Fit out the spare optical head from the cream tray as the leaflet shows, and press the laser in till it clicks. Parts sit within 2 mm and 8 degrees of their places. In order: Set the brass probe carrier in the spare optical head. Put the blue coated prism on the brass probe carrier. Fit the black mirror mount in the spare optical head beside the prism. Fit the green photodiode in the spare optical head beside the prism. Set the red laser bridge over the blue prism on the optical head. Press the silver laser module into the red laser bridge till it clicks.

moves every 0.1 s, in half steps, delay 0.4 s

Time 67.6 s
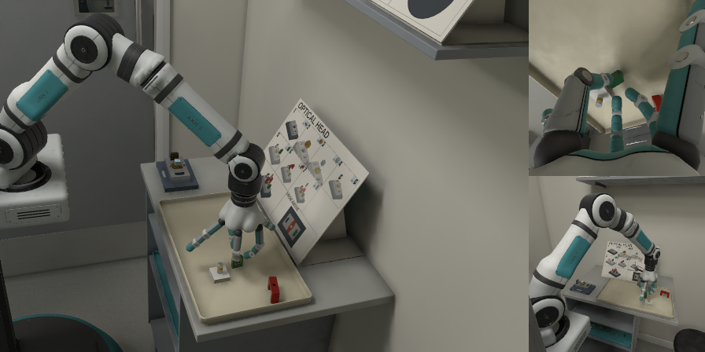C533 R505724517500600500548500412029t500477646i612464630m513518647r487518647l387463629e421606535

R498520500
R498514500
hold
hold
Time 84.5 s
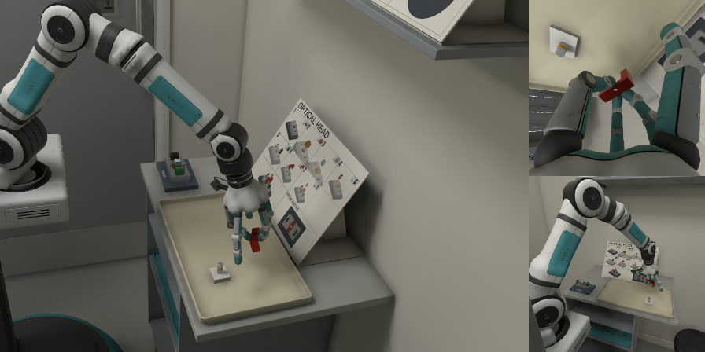C533 R510708524539592494590461481014t500483646i589471644m508511646r492512646l410471645e404595540

R444490589524526497500
R444492587526526501500
R444494587526524503500
R444494587526524505500
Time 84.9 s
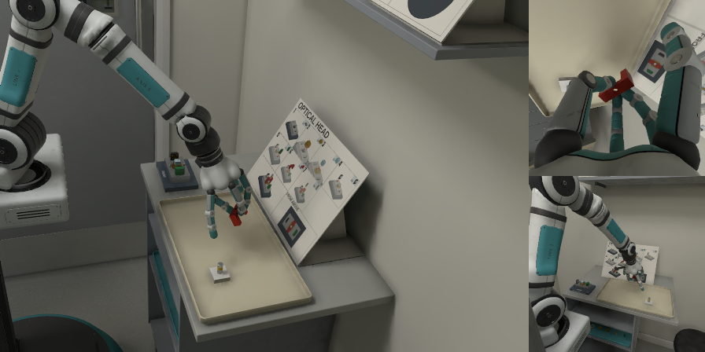C533 R498706544547588499580457458014t500483646i589471645m508511646r492512645l411471645e389589545

R444496589524524507500
R444498589524526511500
R446500587522526516500r501489494
R446502587518526522500
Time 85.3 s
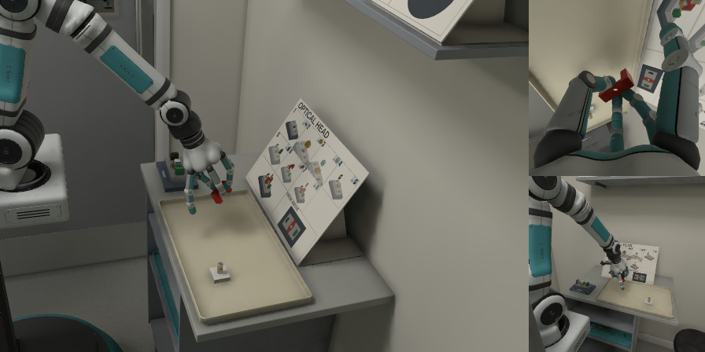C533 R487705561546589506572467439014t500483646i589471645m508511646r492512645l412471645e378587548

R446504587515526528500
R448506587511526532500
R450510587505526534500t500516491m499488495r501489495
R450514587499526534500
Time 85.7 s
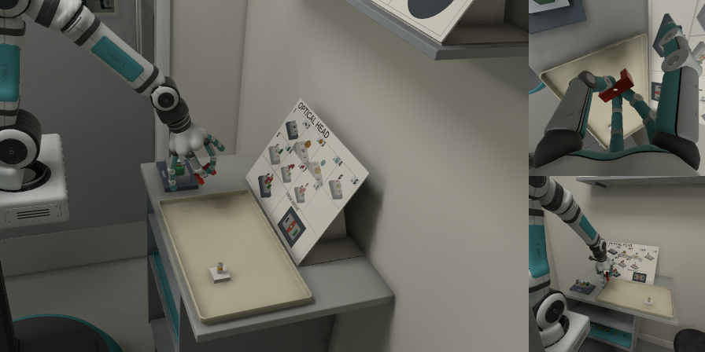C533 R475705581538592511560485421014t500483646i589471645m508511646r492511645l412471645e373587548

R452518583493526534500
R458524575491524530500
R465528561490518522500
R479528534496510512500
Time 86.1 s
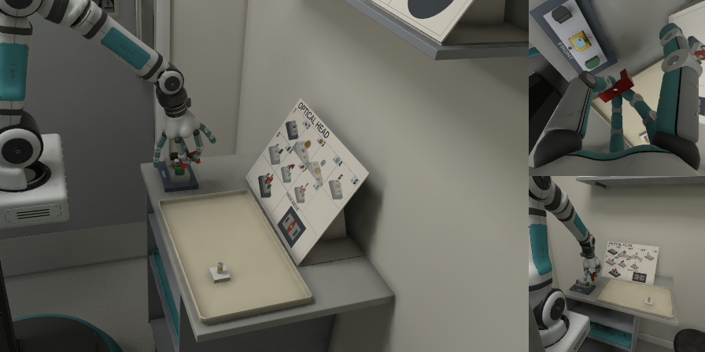C533 R462708603515599508542501409014t500483646i589471645m508511646r492512645l411471645e379588553

R490524512
R496512502
Rm499487494r500488495
R500496498500500500500
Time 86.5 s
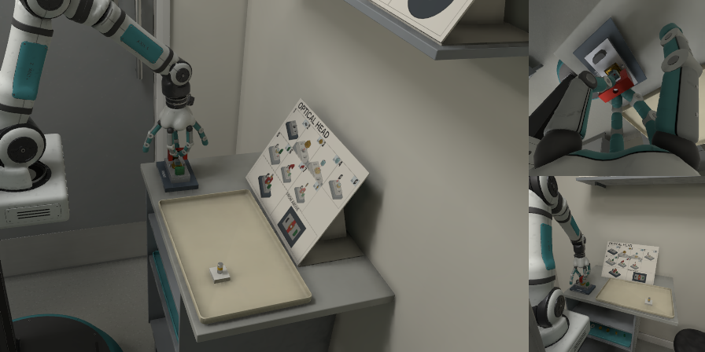C533 R455714614502600501531500405014t500483646i589471645m508511646r492512645l411471645e388591563

hold
hold
R498498498
hold
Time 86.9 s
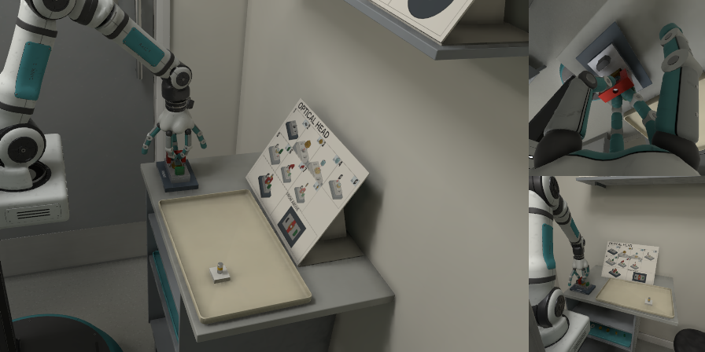C533 R455716614502600502531501405014t500483646i589471645m508511646r491511646l411471645e389591564

R498500496
hold
R500498496
Rt500517490m500488494r500489495
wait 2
R500498496
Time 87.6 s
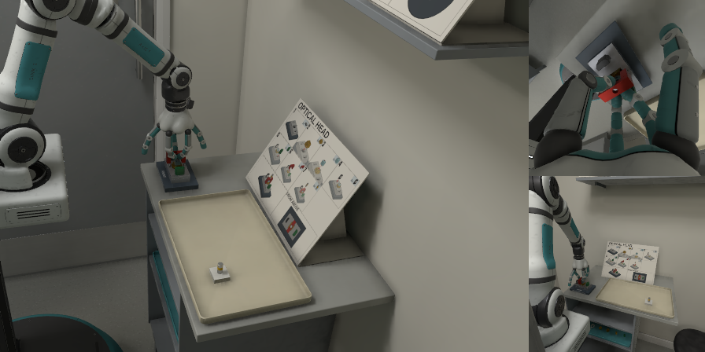C533 R455716614502600502531501405014t500483646i589471645m508511646r491511646l411471645e389591564

R502500494502500498500
R504502494504500496500
R502504496
Rm501488495
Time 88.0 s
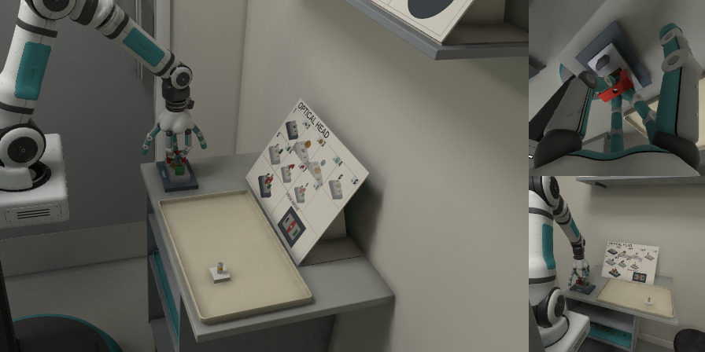C533 R455716614502600502531501405014t500483646i589471645m508511646r491511646l411471645e389591563

R500500498
hold
hold
hold
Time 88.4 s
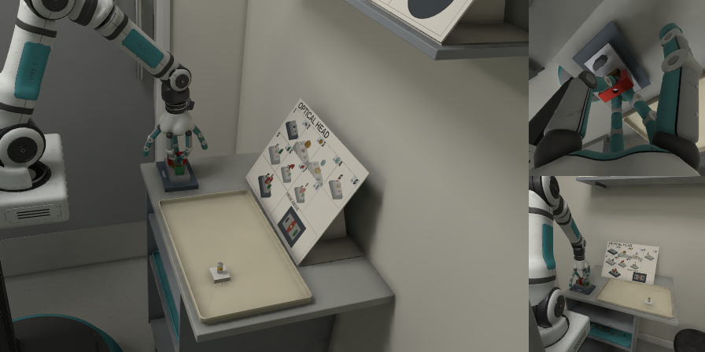C533 R456717613504600503531502405014t500483646i589471645m508511646r491511646l411471645e389591563

R498502496
R498506496
R498506498
R498506498m501488495r499489496
R498508498
R500506498
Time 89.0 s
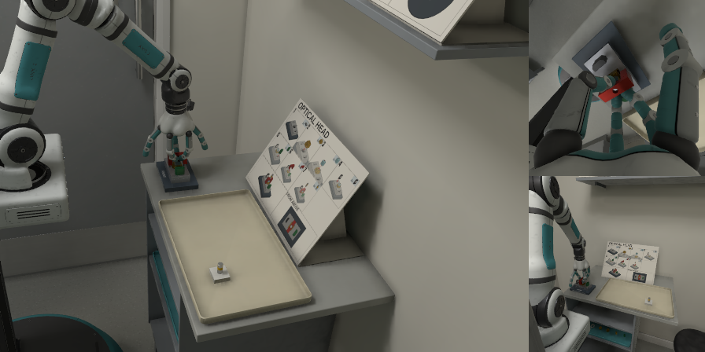C533 R456718613504600503531502405014t500483646i589471645m509511646r491511646l411471645e390591563

R500502498
hold
hold
R498500498t500512494m499493497r501494497
